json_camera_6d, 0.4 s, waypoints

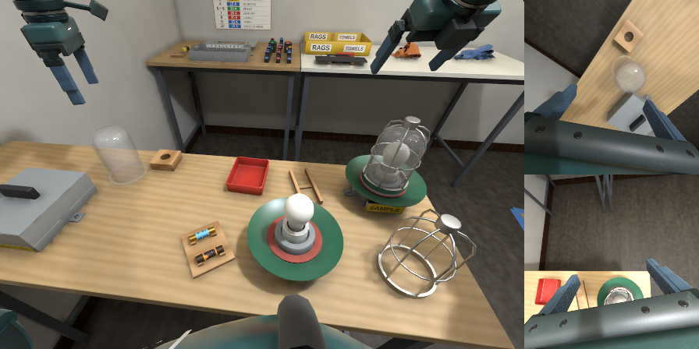R 279 -213 433, -3 28 96, 100 -7 5, 110. L -385 -190 487, 0 74 67, 30 64 -71, 110. Base. Head 7 42. Camera 405, 0 -74 -67
{"right": {"position": [0.279, -0.213, 0.433], "rotation": [-0.082, -0.957, 0.278, 0.996, -0.070, 0.052], "gripper": 0.110}, "left": {"position": [-0.385, -0.190, 0.487], "rotation": [0.955, -0.199, 0.221, 0.297, 0.638, -0.711], "gripper": 0.110}, "base": [0.000, 0.000, 0.000], "head": [0.130, 0.733]}

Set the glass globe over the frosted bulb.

{"right": {"position": [0.279, -0.213, 0.433], "rotation": [-0.082, -0.957, 0.279, 0.996, -0.070, 0.052], "gripper": 0.110}, "left": {"position": [-0.392, -0.155, 0.523], "rotation": [0.926, -0.253, 0.282, 0.378, 0.617, -0.690], "gripper": 0.110}, "base": [0.000, 0.000, 0.000], "head": [0.129, 0.733]}
